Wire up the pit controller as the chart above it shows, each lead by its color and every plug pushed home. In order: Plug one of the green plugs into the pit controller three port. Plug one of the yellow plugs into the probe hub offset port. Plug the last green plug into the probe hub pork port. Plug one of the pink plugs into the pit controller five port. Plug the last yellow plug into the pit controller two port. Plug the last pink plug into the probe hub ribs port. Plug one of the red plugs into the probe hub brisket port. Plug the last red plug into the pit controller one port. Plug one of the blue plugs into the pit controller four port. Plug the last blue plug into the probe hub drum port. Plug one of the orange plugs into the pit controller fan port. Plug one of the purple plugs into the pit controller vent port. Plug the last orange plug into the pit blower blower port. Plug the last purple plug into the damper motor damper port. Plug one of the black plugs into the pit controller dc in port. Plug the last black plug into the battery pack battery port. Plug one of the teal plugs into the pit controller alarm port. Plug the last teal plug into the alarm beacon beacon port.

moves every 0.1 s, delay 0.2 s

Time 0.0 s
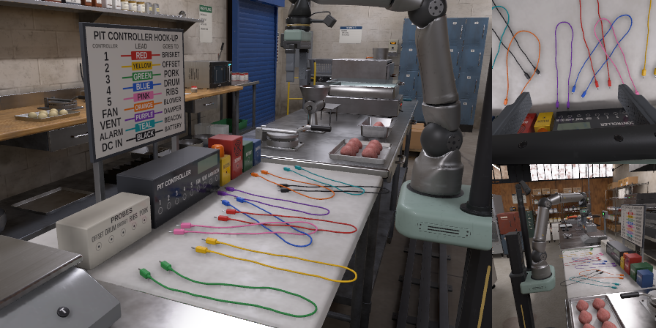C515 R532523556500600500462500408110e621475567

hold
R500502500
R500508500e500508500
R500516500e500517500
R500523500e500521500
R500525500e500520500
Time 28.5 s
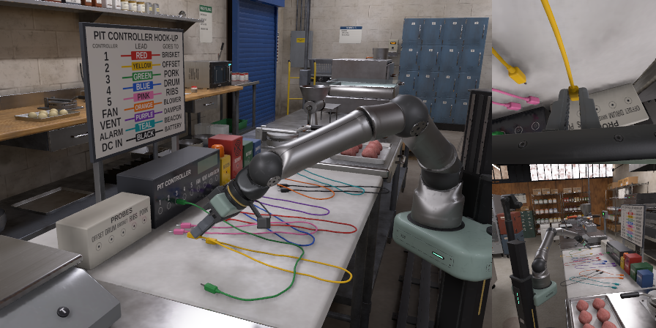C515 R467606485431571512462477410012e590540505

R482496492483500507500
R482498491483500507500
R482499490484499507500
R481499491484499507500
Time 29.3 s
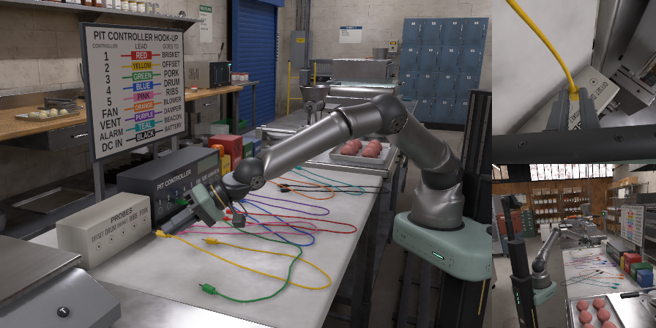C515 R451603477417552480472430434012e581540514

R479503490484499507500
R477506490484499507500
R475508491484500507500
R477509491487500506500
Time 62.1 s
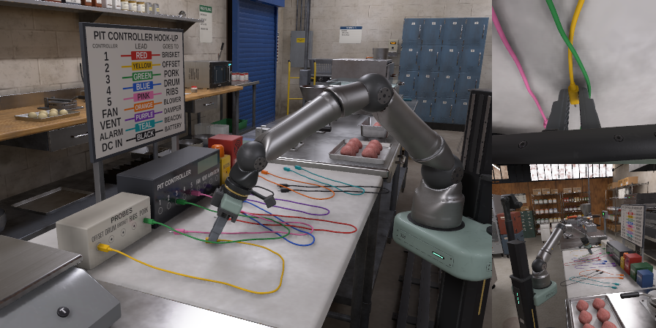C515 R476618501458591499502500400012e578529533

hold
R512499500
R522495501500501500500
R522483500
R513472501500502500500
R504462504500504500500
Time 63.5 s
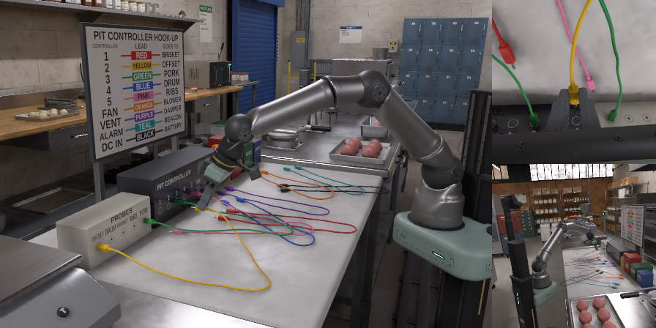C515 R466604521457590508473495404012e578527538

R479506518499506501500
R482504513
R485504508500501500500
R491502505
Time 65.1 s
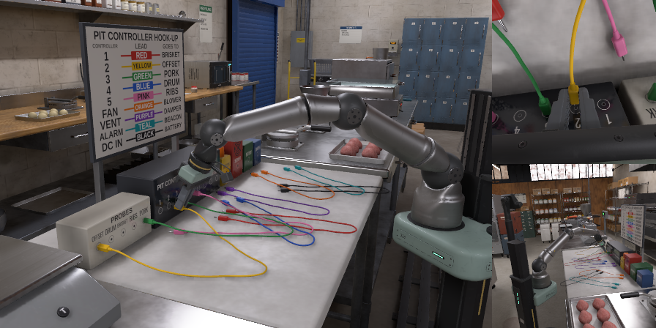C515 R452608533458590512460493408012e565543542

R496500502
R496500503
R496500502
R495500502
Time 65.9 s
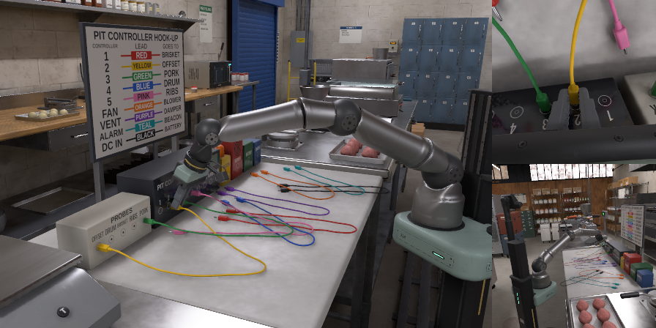C515 R449608534459590512460494409012e562547543

R492500504
R492500505
R492500505500500502500
hold
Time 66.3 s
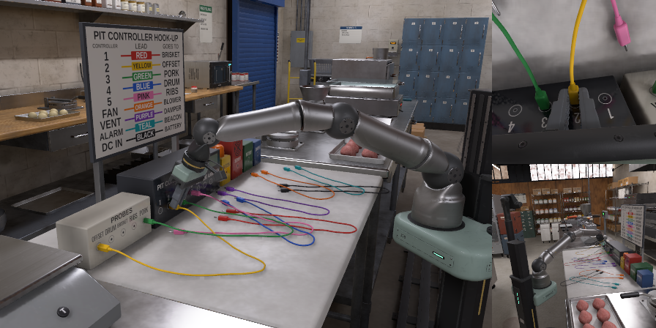C515 R448608535459590511460494408012e561549544

R495500503
R497500501
R499500500
hold
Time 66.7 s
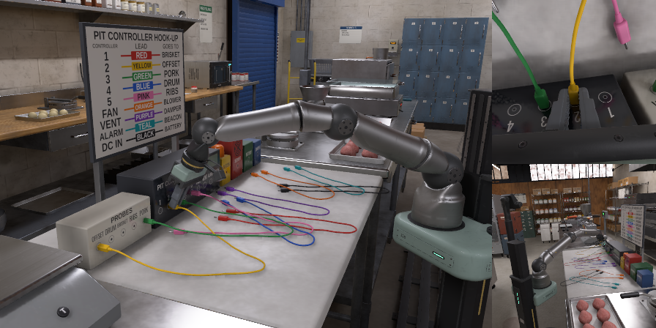C515 R448608535459591511460493409012e560550544

hold
R499500500500500501515
hold
hold
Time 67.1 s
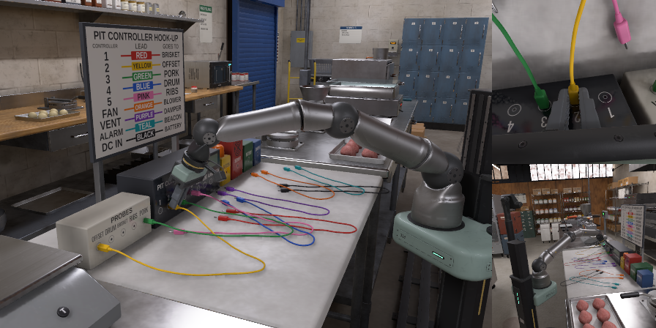C515 R448608535458590511460493409014e561549544

hold
R501499500
R504491499
R508483497500499500500
R510485490502495502500
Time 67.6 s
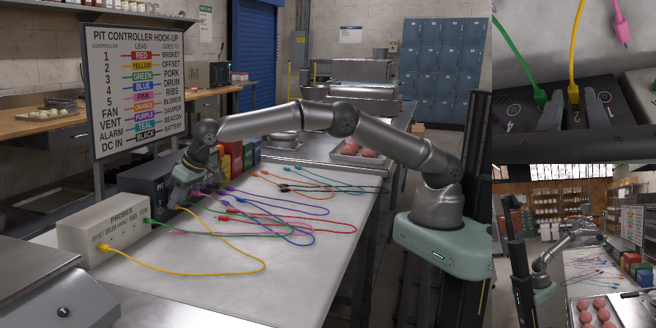C515 R447608535457590511460493409027e561548543

R510492481504491506500
R510500476504488508500
R509505474504486509500
R507508473505485509500
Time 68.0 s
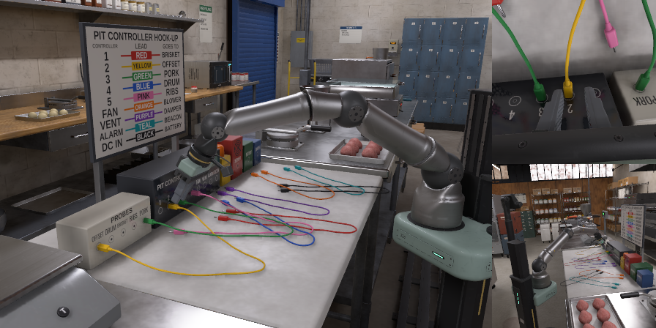C515 R451603530453587511467494406027e567539541

R507507473505485509500
R506506478504488507500
R505505484503491505500
R503502491
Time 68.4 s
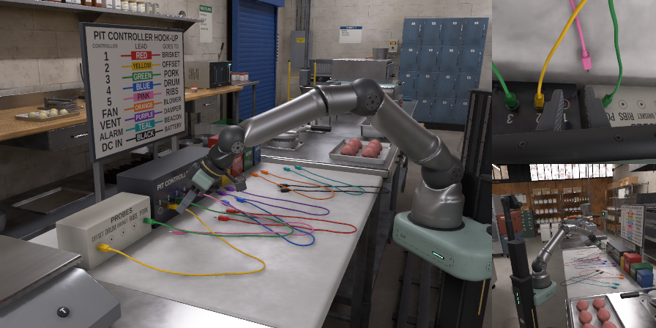C515 R455605518439579504490498401027e574532536

R501500497500499501500
hold
hold
hold
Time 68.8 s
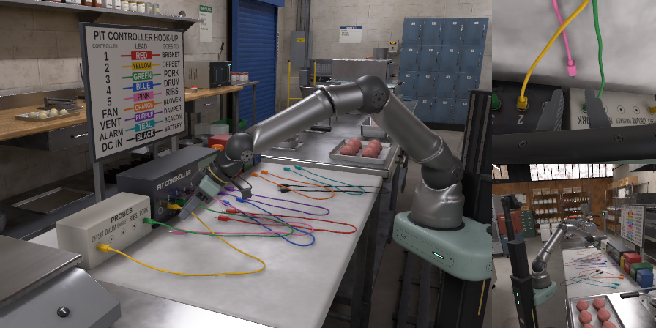C515 R456607513435576501498500400027e576530534

hold
R498511501500499500500
R495522501500498500500
R495524500500498500500
R496518499500498500500
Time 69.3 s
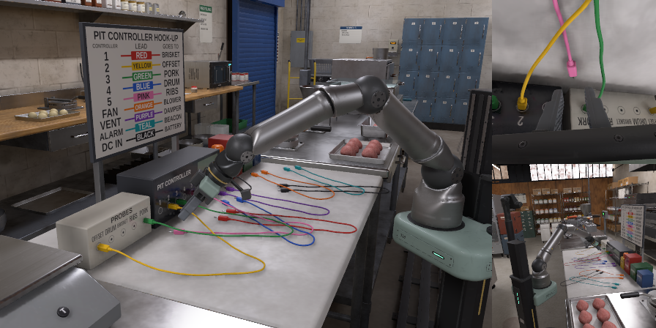C515 R456608514435576501499500400027e575531535

R498513500
R498509501500499500500
hold
hold
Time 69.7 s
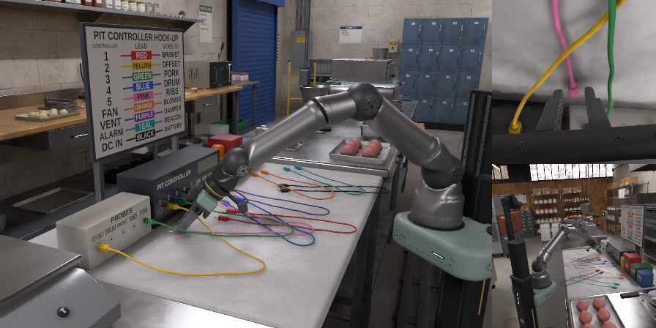C515 R454617514436576499501500400027e572536535

R500500500500500500473
R500500500
hold
hold
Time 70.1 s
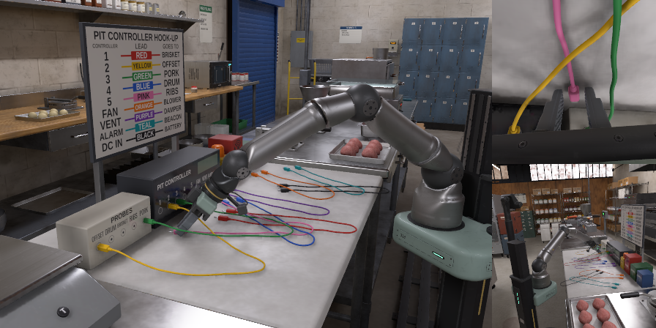C515 R454618514435576499502500400025e572536535

hold
hold
R498486496496503500500
R495474492493506501500
R491472488490509502500
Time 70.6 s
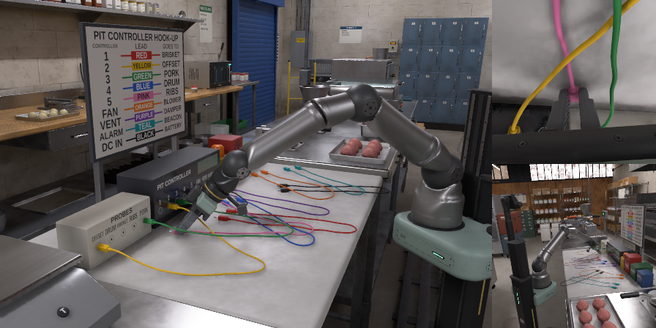C515 R454618514436576499501500400012e572536535

R488478484488511503500
R487486482487511503500
R487494480486511503500
R486500481486512503500
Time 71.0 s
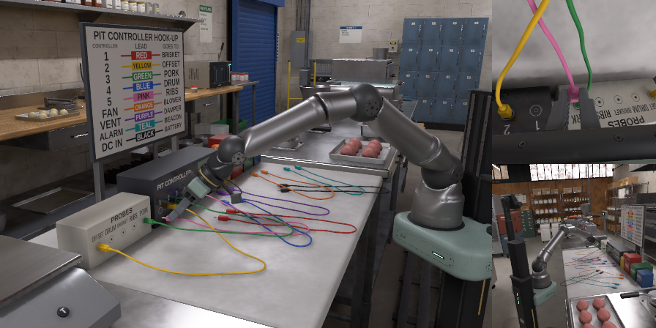C515 R449606508433574496487483402012e572536534

R486503481487512504500
R485505482488511504500
R484505486489510503500
R483505493492506502500
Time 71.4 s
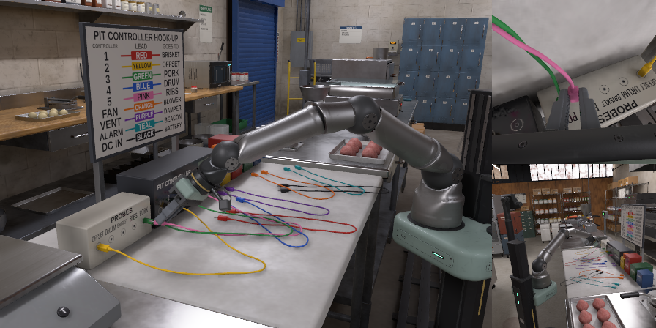C515 R443606499428569494471462412012e570543528

R483504500496503501500
R489503503
R497501500499500501500
R500499500
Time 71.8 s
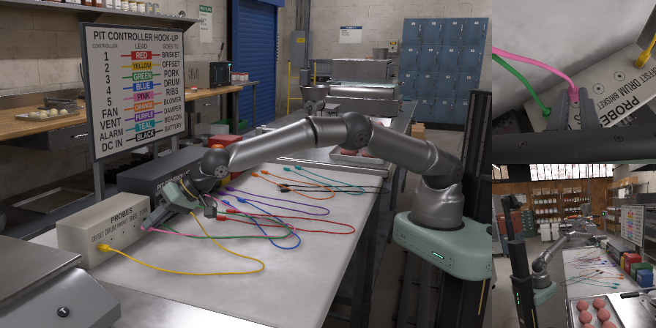C515 R436609497426567493465454419012e565553527

R500499500500500500500
hold
hold
hold
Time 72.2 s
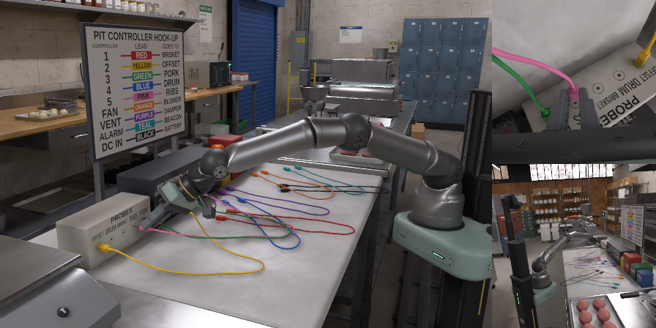C515 R436608497426567493465453419012e565554527

R498500501
R495500502
R494501503
R496501502
R496500502
R495500503
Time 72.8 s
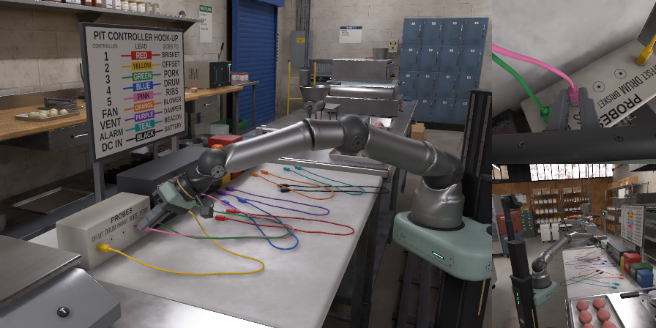C515 R434609498426567493465453419012e563556528

R494500503
R494500504
R495500505
R493500506501501501500
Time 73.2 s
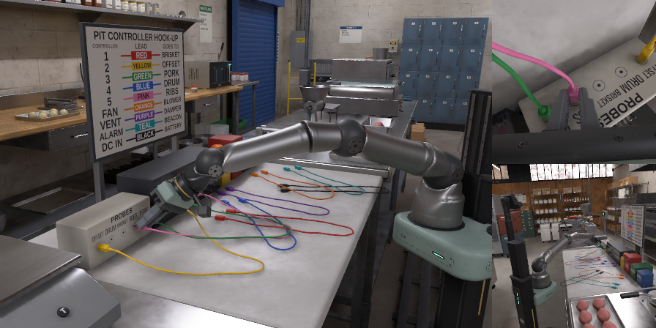C515 R433609498426567493465453419012e562558529

R492500507
R492500507
R494500507
R496500506
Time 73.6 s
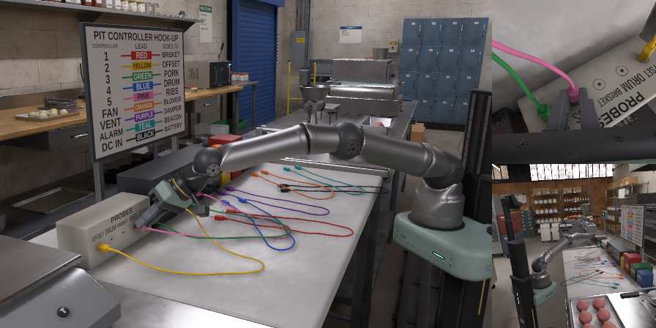C515 R432608499427568493465453419012e561561530

R497500504
R498500502
R499500500
R500500500
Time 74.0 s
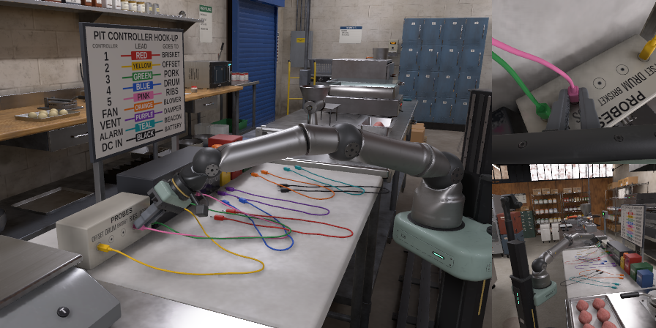C515 R431609499426567492465453419012e561561530

hold
hold
R500500500500500500515
hold
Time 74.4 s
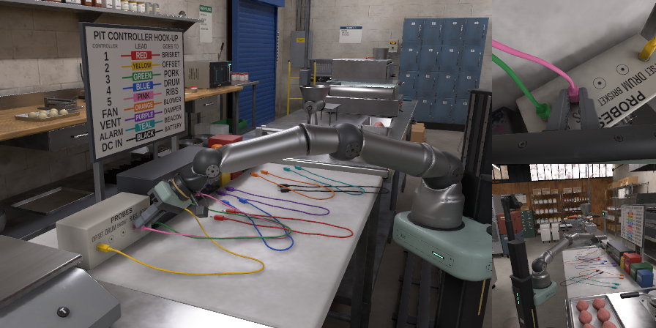C515 R431609499426567493465453419012e561561529

R500500500
hold
R502498500
R508492500
